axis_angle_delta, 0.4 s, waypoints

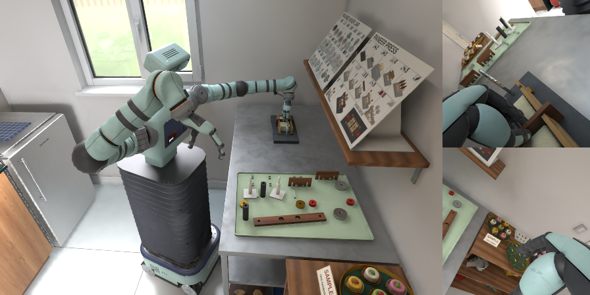R 455 -326 436, 0 0 -100, 100 0 0, 81, tips 13 -10 103, 18 89 104, 3 90 105. L 457 567 76, -4 1 -100, -35 94 2, 1, tips 13 -31 104, 19 -45 105, 5 -45 105. Base. Camera 790 -856 874, -39 72 -57, 89 45 -4

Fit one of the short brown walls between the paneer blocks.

right position: 0.0 0.0 0.0; rotation: 0.33 0.94 -0.01 0.1
left position: 0.0 0.0 -0.1; gripper: 0.5; thumb: 0.0 0.2 0.0; index: -0.1 -0.3 0.0; middle: 0.0 -0.3 0.0
base: 0.0 0.0 0.0
